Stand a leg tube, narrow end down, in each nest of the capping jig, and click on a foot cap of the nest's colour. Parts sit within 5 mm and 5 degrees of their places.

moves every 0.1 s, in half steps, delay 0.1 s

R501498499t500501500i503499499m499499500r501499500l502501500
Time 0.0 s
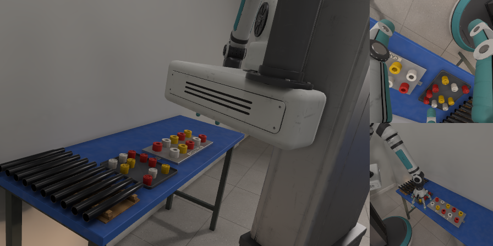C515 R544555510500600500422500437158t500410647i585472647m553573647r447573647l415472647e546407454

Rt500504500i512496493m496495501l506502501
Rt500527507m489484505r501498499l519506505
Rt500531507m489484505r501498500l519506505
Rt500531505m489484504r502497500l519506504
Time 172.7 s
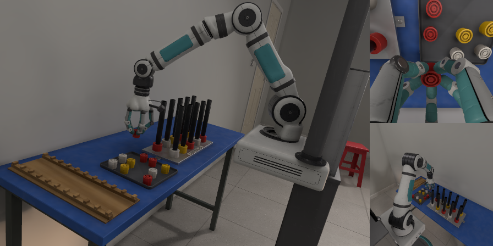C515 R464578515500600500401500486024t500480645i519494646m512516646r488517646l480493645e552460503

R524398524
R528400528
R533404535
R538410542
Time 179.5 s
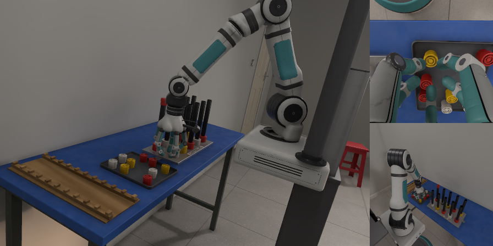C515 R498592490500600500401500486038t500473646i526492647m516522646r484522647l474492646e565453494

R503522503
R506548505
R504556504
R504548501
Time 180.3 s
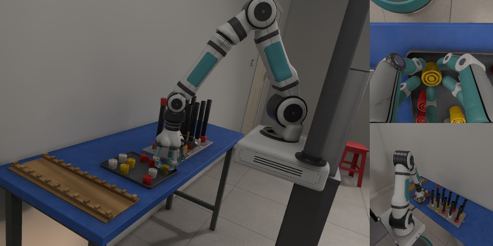C515 R498607491500600500401500486038t500473646i526492647m516522646r484522647l474492646e554459494

hold
R503498500
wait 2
Rt500503500i497501500m498498500r502497500l503501500
Rt500505500i495502500m498497500r503496500l504501500
Rm498497500r503496500l505501500
Rt500505500i495502500m498496500r503496500l505501500
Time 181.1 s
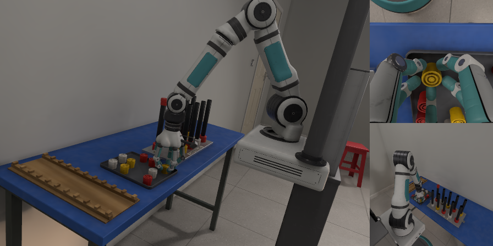C515 R498607491500600500401500486032t500476646i523493647m514520646r485520647l477493647e554459494

Rt500505500i495501500m497496500r503496500l505501500
Rt500501499i498500499m500500499r501499499l501500499
Rt500512493i483505490m490486491r511485490l517506490
Rt500523485i469510477m481474478r520473476l531510477
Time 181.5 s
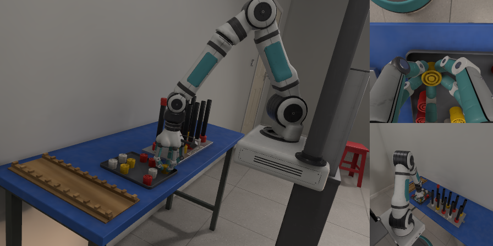C515 R498607491500600500401500486029t500478647i521493647m514519647r486518647l479493647e554459494

Rt500530479i461513466m476467468r525466466l539513467
Ri462513467
R501484501t500528480i462513468l537512469
R503458503
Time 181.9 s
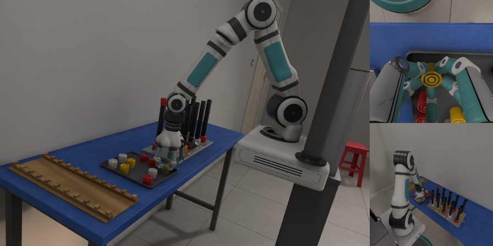C515 R498606491500600500401500486025t500481645i519494645m513517645r488517646l481494645e555458494

R503430506t500527481
R505408510
R506398514
R508398518499500499500
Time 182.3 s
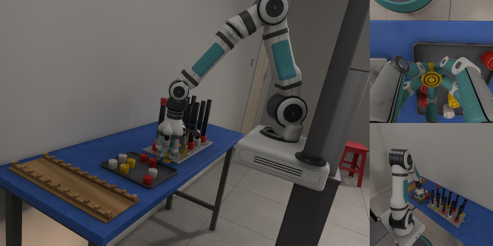C515 R499590492500600500401500486025t500481645i519494645m513517645r488517646l481494645e570451495

R508398524
R509400529
R510402536
R512404540
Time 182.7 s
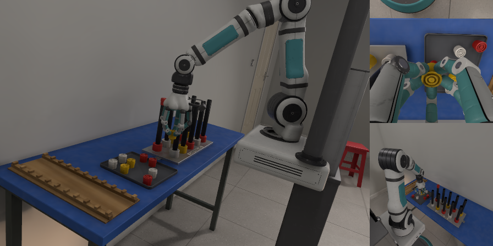C515 R500567498500600499401500486025t500481645i519494645m513517645r488517646l481494645e586447497

R515408549
R517414556
R519422566m476469469r523466467l537513469
R519428574
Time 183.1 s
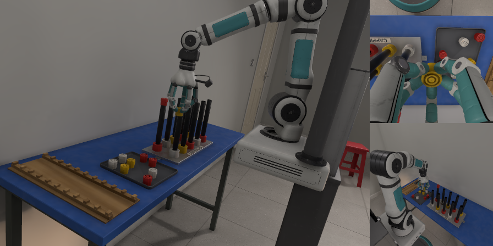C515 R503548509500600499401500486025t500481645i519494645m513517645r488517646l481494645e598446496

R524442581
R527458589
R528478598503500500500
R529498599
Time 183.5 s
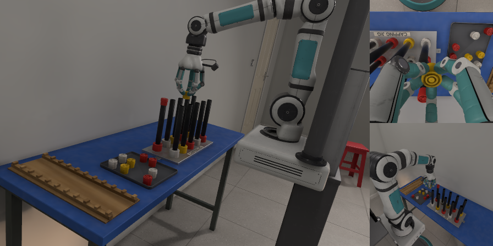C515 R508537525500600499401500485025t500481645i519494645m512517645r488517646l481494645e601446496

R526512588
R521520570
R514518545
R505508518
